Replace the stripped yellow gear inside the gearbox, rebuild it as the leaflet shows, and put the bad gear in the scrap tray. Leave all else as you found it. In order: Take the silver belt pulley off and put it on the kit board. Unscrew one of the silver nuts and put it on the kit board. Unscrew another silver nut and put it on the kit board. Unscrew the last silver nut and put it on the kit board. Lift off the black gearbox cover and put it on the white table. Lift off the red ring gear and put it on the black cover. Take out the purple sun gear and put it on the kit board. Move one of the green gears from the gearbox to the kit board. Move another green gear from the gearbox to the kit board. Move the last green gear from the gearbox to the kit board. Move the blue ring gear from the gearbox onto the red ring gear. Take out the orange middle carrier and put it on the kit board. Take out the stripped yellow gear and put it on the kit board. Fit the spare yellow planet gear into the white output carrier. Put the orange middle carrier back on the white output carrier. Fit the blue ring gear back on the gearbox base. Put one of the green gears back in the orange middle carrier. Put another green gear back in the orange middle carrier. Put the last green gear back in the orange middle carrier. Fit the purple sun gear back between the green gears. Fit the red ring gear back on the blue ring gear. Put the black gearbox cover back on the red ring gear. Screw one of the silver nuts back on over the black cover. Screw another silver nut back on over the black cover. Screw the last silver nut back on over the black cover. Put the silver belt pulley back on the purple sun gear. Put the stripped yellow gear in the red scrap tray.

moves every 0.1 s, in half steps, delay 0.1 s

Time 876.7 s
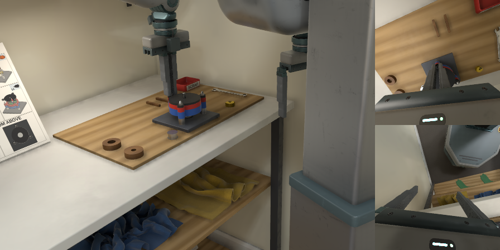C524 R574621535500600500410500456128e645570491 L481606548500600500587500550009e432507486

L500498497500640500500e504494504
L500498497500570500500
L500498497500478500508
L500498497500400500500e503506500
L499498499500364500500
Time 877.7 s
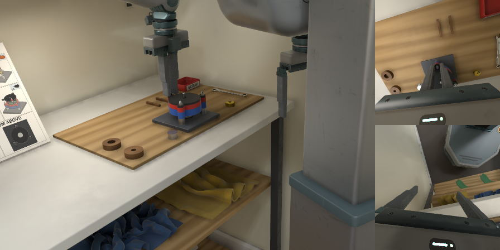C524 R574621535500600500410500456128e645571491 L481606548500600500566500575017e432508486

L500498497500354500500e503514497
L500498497501354501500
L499498499501354501500
L499500496500352500500e501512499
L499500496500352500500
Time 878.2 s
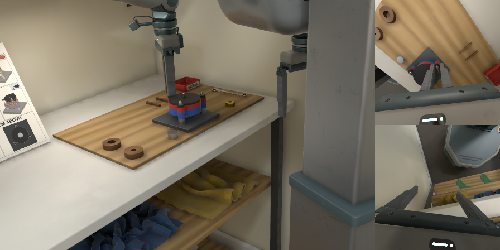C524 R574621535500600500410500456128e645570491 L481606548500600500467500594017e432510485

L499496499500352500500
L500496497500354500500
L499498499500354500500e502516496
L499500496500354500500
L500500497500354500500
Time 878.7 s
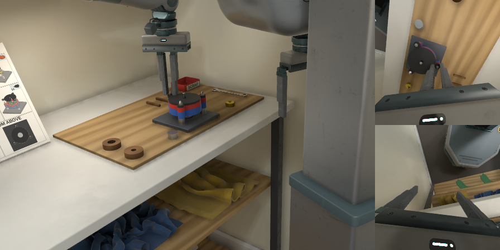C524 R574621535500600500410500456128e645571491 L481606548500600500401500516017e431513484

L500498497500354500500e503520494
L499496499500354500500
L499498499500354500500e502512496
L500500497500354500500
L500498497500354500500
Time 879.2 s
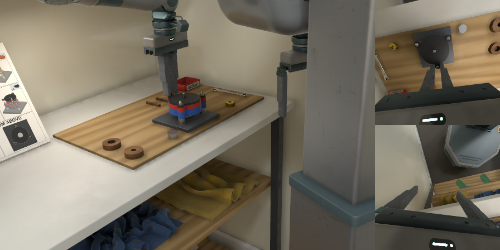C524 R574621535500600500410500456128e645571491 L481606548500600500438500421017e431517482

L500498497500354500500
L500498497501382501500e503518494
L499498496501428501500
hold
hold
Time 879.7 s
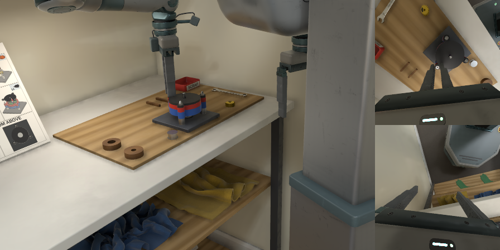C524 R574621535500600500410500456128e645571491 L481607548500600500525500403017e431521481

L499498499
hold
L499498499501512499483
L500498497500550500500
L500498497500594500500
L500498497500626500500e502480509
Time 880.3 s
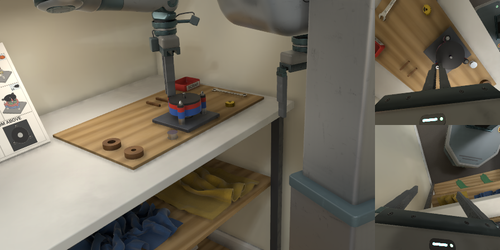C524 R574621535500600500410500456128e645571491 L481606548500600500521500402009e431520481

L500498497500640500500
L500498497500642500500
L500498497500642500500e502480509
L500498497500642500500
L500498497500642500500
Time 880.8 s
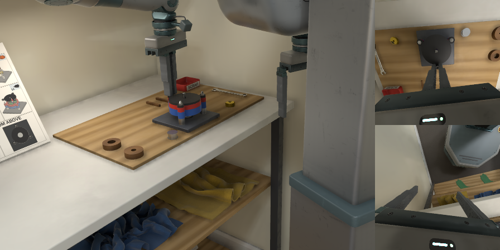C524 R574621535500600500410500456128e645571491 L481606548500600500431500427009e431516482

L500498497500642500500e505484509
L500498497500642500500
L500498497500642500500
L500498497500644500500e507490507
L500498497500644500500
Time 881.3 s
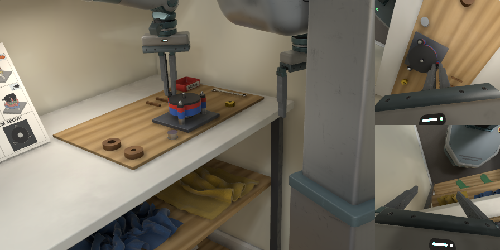C524 R574621535500600500410500456128e645571491 L481606548500600500402500522009e431513484

L500498497500642500500e505484509
L500498497500642500500
L500498497500642500500
L500498497500642500500e505490506
L500498497500642500500
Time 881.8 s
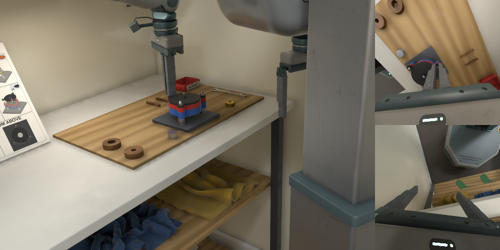C524 R574621535500600500410500456128e645571491 L481607548500600500470500595009e432510485

L500498497500642500500
L500498497500632500500e504492504
L500498497500592500500
L500498497500548500500
hold
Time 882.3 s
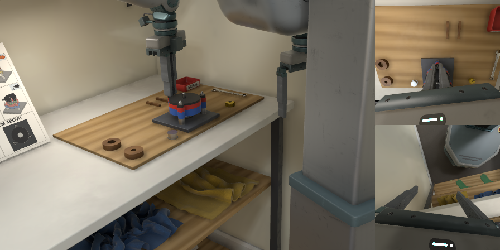C524 R574621535500600500410500456128e645571491 L481607548499600500561500579009e432508486

hold
hold
L500498497499522499500
L500498497499546499500
L500498497500564500500
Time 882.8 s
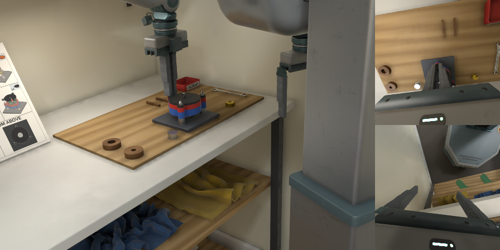C524 R574621535500600500410500456128e645571491 L481607548499600500568501574009e432507486

L500498497500568500500
L500498497500568500500e503494503
L500498497500566500500
L500498497501554499500
L500498497500500500500
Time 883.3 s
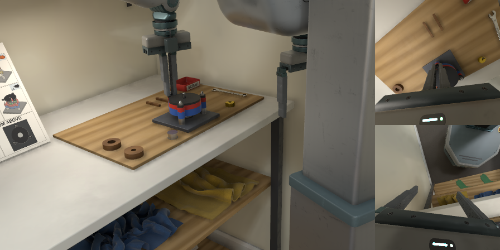C524 R574621535500600500410500456128e645571491 L481607548499600500594501535009e432507486

hold
hold
hold
hold
L499498499500502500500
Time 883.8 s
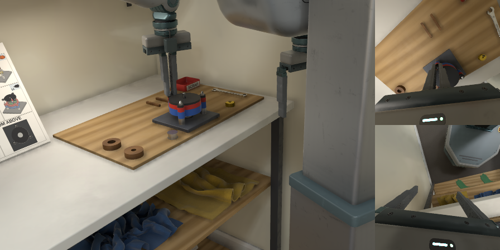C524 R574621535500600500410500456128e645571491 L481607548499600500594501534009e432507486

L499498499500520500500
L499498499500540500500
L500498497501556499500
L500498497500490500500
hold
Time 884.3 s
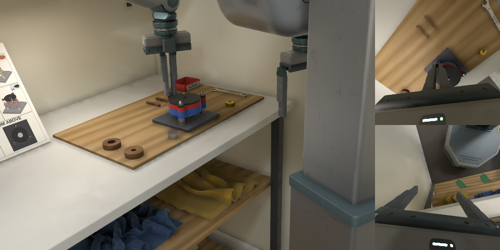C524 R574621535500600500410500456128e645571491 L481607548499600500598501518010e432507486

hold
hold
hold
L500498497500500500515
L500498497500500500509
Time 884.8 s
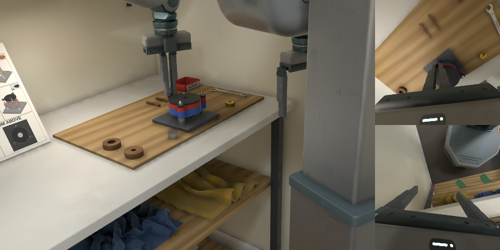C524 R574621535500600500410500456128e645571491 L481607548499600499595501530009e432508486

hold
hold
L497490497
L497466497e494474503
L499446493501488499500
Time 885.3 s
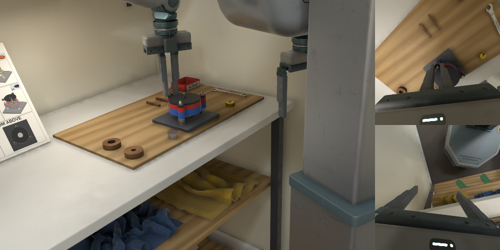C524 R574621535500600500410500456128e645571491 L481606548499600499595501530018e432508486

L500452479501448499500
L500472465500408500522
L501492453500380500500e475502482
L501498450500372500500e475504482
L499498449500368500500
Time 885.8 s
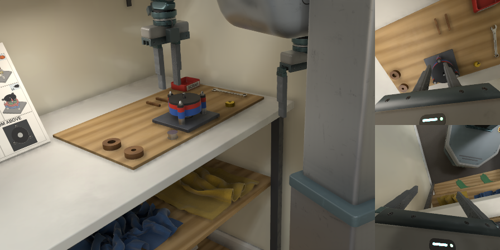C524 R574621535500600500410500456128e645571492 L481599544500600500575501566040e428503484

L499498449500368500500
L501498450500368500500
L501500450499370499500e477518478
L501500450499370499500e476516476
L501500450500368500500e478520476
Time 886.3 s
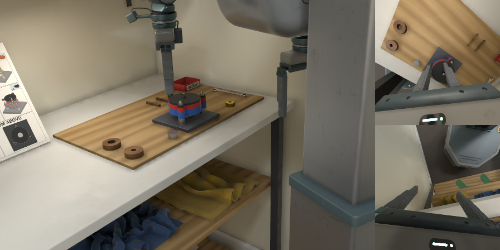C524 R574621535500600500410500456128e645571491 L481599533500600500489500599040e422506479

L501500450500368500500e477522475
L501502450500368500500e479528474
L501502450500368500500e481530474
L499502449500366500500e483534472
L501502448500364500500e483538470
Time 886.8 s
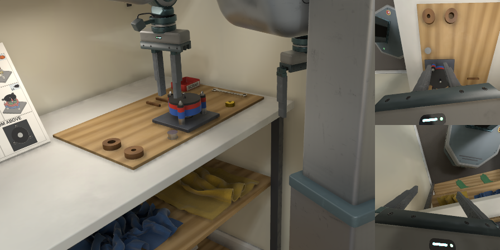C524 R574621535500600500410500456128e645571491 L482600524500600500412500548040e416510473

L501502448500362500500e482538468
L501528448499368499500e489552467
L501562453500378500500
L499588460499398499500
L501590469500420500500
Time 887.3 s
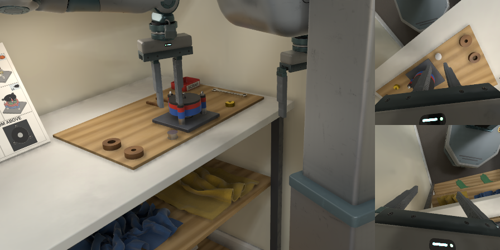C524 R574621535500600500410500456128e645571491 L482604513500600500411500455040e413519466

L501564480500448500500
L500536489
hold
hold
hold
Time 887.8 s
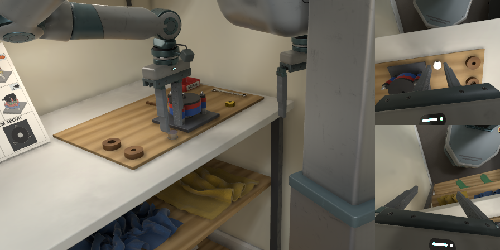C524 R574621535500600500410500456128e645571491 L482617509500600500434499425040e415531462

hold
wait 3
L500512497
L500526497
L500536497
L499532499
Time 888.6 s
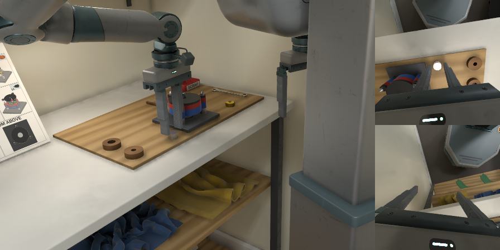C524 R574621535500600500410500456128e645571491 L482620509500600500433499425040e415532461

hold
hold
hold
L500500497500498500477
hold
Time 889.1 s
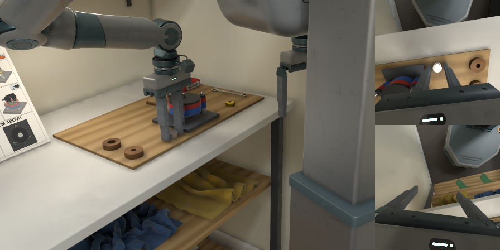C524 R574621535500600500410500456128e645571491 L482623509500600500433499425039e416534461

hold
hold
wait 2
L501454499e490472509
L501408499e481448515
L499368501e474428519
